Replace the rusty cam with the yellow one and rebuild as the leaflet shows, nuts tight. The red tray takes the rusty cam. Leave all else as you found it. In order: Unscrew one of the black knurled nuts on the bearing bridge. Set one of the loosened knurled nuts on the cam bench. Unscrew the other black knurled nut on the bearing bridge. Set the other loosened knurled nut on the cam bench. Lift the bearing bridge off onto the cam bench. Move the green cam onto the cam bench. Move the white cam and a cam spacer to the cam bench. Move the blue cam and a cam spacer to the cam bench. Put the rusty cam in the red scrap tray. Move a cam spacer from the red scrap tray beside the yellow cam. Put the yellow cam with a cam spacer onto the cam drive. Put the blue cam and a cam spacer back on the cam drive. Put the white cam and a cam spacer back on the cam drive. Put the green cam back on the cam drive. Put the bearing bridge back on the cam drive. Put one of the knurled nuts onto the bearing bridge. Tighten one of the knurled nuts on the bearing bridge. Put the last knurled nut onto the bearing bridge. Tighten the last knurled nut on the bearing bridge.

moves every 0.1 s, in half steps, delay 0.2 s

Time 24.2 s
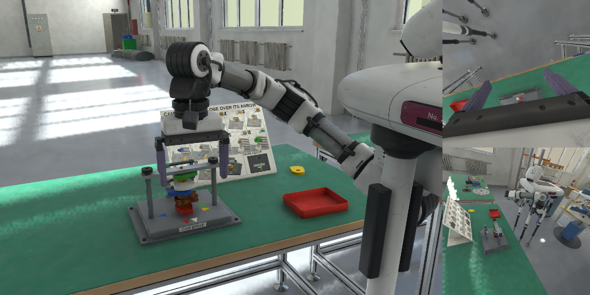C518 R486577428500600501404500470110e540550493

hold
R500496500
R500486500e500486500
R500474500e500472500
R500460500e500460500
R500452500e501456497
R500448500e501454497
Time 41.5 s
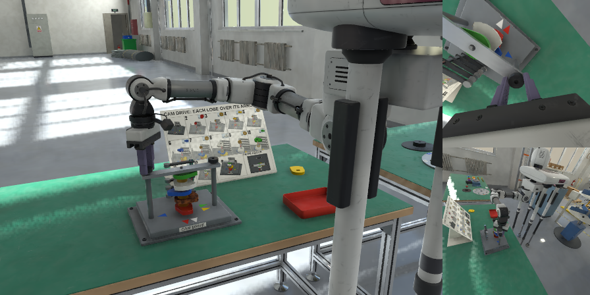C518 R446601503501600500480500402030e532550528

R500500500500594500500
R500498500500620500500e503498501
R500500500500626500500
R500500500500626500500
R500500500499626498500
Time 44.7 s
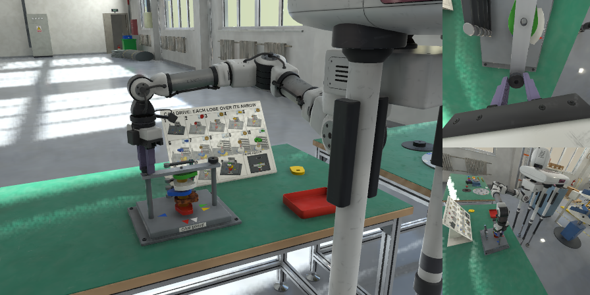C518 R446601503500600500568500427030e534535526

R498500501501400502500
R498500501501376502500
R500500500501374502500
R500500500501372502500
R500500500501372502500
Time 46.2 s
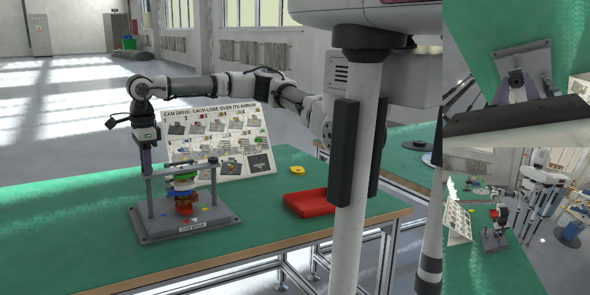C518 R446600503500600500461500592030e533545528

R502500504501374502500
R502500504501374502500
R502500504501374502500
R502500504501374502500
R500500504501374502500
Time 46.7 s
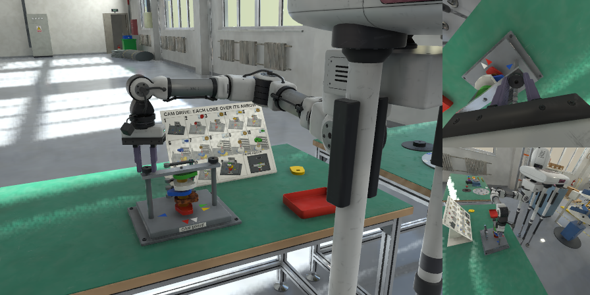C518 R446600503500600500400500493030e533548528

R500500504499374503500
R500500504499374503500
R499500503499382503510
R499500503499418503509
R499500503499468503500
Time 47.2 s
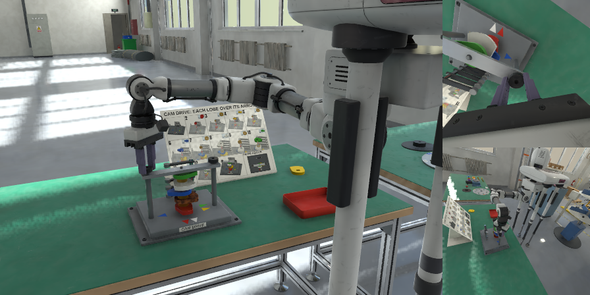C518 R446600503501600500463500407030e533550528

R499500503498538501500
R500500500500592500500e503502501
R500500500500620500500
R499500498500626500500
R500500500499628498500
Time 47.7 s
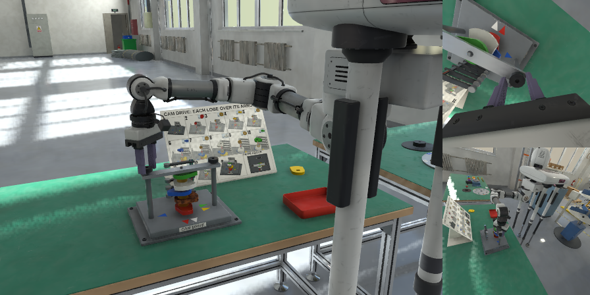C518 R446600503500600500448500414039e533550528

R500500500499626498500
R500500500499626498500
R500500500499626498500e500496500
R500500500500628500500
R500500500500626500500
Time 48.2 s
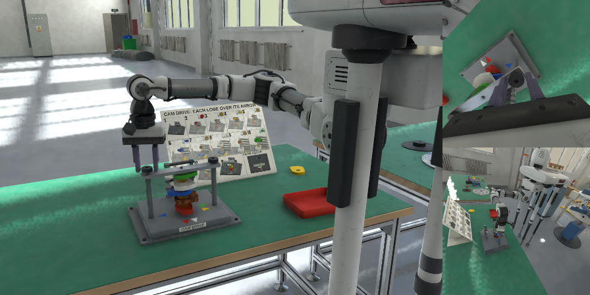C518 R446600503500600500400500498039e533548528

R500500500499626498500
R500498500499626498500
R500500500499626498500
R500500500500626500500e502492499
R500500500500626500500
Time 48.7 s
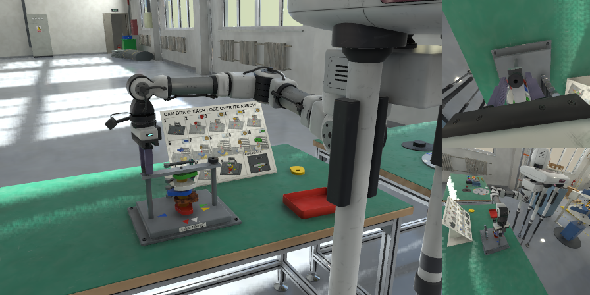C518 R446600503500600500465500594039e533546528

R500500500499626498500
R500500500499628498500
R500500500499628498500
R500498500499626498500e501484497
R500500500499626498500
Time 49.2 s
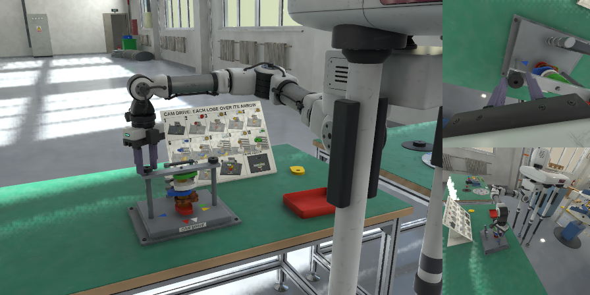C518 R446600503500600500570500572039e534542528

R500500500501626497500
R500500500501626497500e500484496
R500500500500626500500
R500500500500618500476
R500498500500582500500
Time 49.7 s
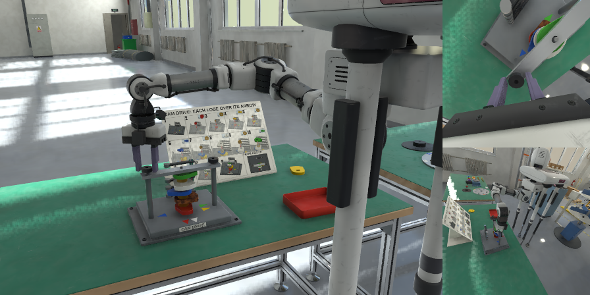C518 R446600503500600500595500468039e534538527

R499500498499540498500
hold
R500500500500502500500
hold
hold
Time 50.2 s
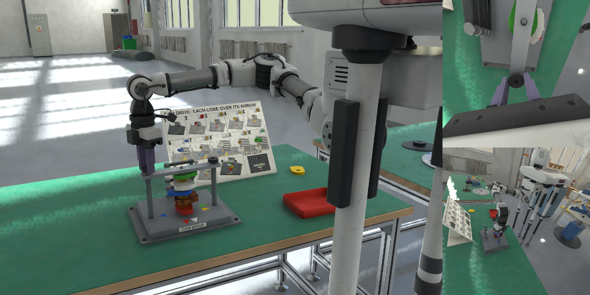C518 R446600503501600500568500427030e534535526

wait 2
R499500503501450502500
R499500503501400502500
R501500502501376502500
R501500502501376502500
R500500500501374502500
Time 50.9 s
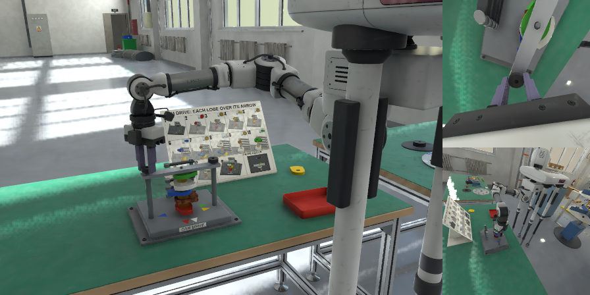C518 R446600503500600500589500454030e534537526

R500500500501374502500
R500500500501374502500
R501500502501374502500
R501500502499372503500
R501500502499372503500
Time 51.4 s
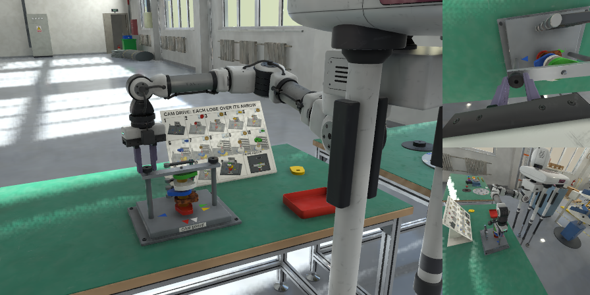C518 R446600503501600500581500559030e533541527

R501500502499374503500
R501500502499374503500
R501500502499374503500
R501500502500374500500
R501500502500374500500
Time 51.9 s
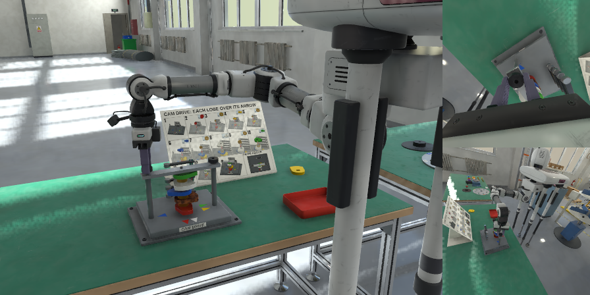C518 R446600503500600500493500600030e533545528

R501500502501374502500
R502500504501374502500
R502500504501374502500
R502500504501374502500
R501500502501374502500
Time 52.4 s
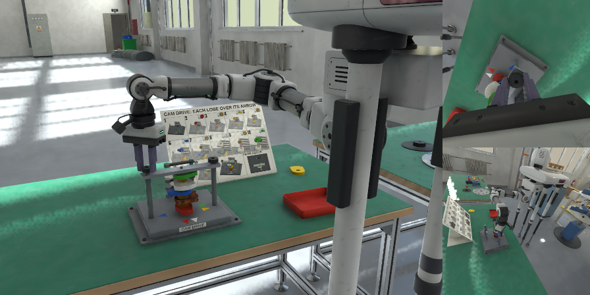C518 R446600503500600500404500526030e533548528

R501500502501374502500
R501500502501374502500
R501500502501374502500
R501500502499380503510
R501500502499418503500
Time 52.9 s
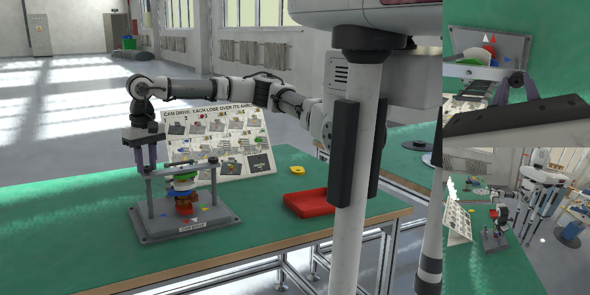C518 R446600503500600500434500425030e533550528

R501500502500468500500
R501500502500536500500
R501500502500592500500e505502502
R500500500500622500500
R499500498499626498500
